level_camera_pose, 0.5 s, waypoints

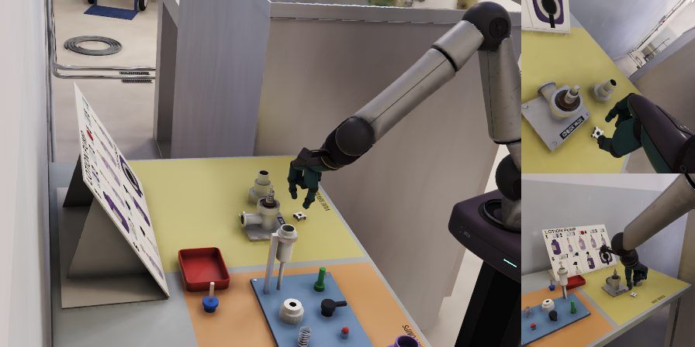R 179 765 1298, 0 100 0, -56 0 83, 16, tips 15 25 124, 15 69 126, 6 44 73, -10 41 65, -22 40 59. Base. Camera 821, 6 48 88, 99 -11 0
R545691575500600500444500583016t500500500i500500500m500500500r500500500l500500500 B500500500

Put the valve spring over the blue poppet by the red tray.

R528671563500600500423500564016m500499501r500499501l501499501 B500499500
